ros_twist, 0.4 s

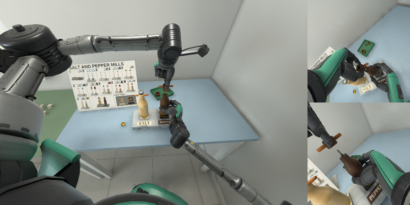R 500 123 121, 50 79 -35, 85 -52 5, 46, tips 15 14 124, 20 76 126, 4 75 125, -13 73 122, -28 90 109. L 504 129 252, -5 2 -100, -92 -39 4, 14, tips 15 -25 124, 15 -63 126, 6 -45 63, -10 -42 56, -22 -42 51. Base. Head 21 40. Camera 113 31 528, 66 28 -70, 36 -93 -3

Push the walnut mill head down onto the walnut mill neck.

right_twist: {linear: {x: -0.001, y: 0.000, z: -0.022}, angular: {x: 0.00, y: 0.00, z: 0.00}}
right_gripper: {position: 0.032}
right_thumb: {thumb_x: 0.000, thumb_y: 0.000, thumb_z: 0.000}
right_index: {index_x: 0.000, index_y: 0.000, index_z: 0.000}
right_middle: {middle_x: 0.000, middle_y: 0.000, middle_z: 0.000}
right_ring: {ring_x: 0.000, ring_y: 0.000, ring_z: 0.000}
right_little: {little_x: 0.000, little_y: 0.000, little_z: 0.000}
left_twist: {linear: {x: 0.000, y: 0.000, z: 0.000}, angular: {x: 0.00, y: 0.00, z: 0.00}}
left_gripper: {position: 0.000}
left_thumb: {thumb_x: 0.000, thumb_y: 0.000, thumb_z: 0.000}
left_index: {index_x: 0.000, index_y: 0.000, index_z: 0.000}
left_middle: {middle_x: 0.000, middle_y: 0.000, middle_z: 0.000}
left_ring: {ring_x: 0.000, ring_y: 0.000, ring_z: 0.000}
left_little: {little_x: 0.000, little_y: 0.000, little_z: 0.000}
cmd_vel: {linear: {x: 0.000, y: 0.000}, angular: {z: 0.000}}
head: {pan: 0.00, tilt: 0.00}
